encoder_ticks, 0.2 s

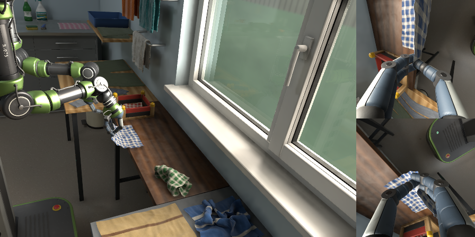R joints -27 -7 98 -35 -70 -117, 440 -105 107, 0 0 -100, -86 50 0, 0, tips 0 0 143, 12 -1 144, -12 8 147. L joints -23 -9 101 2 -98 23, 444 92 117, 56 0 -83, -83 1 -56, 0, tips 0 3 144, 12 -3 146, -12 -4 146. Torso joints 779. Base. Camera 183 -1211 822, 41 77 -48, 90 -42 10
1740,1970,3158,1648,1247,720,0,0,0,143,12,-1,144,-12,8,147,1783,1948,3201,2076,930,2311,0,0,3,144,12,-3,146,-12,-4,146,779,0,0,2048

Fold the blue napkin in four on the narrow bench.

1762,2005,3127,1668,1250,694,0,0,27,124,12,-20,132,-12,-20,132,1807,1995,3161,2084,898,2290,0,0,-26,124,12,21,132,-12,21,132,779,0,0,2048
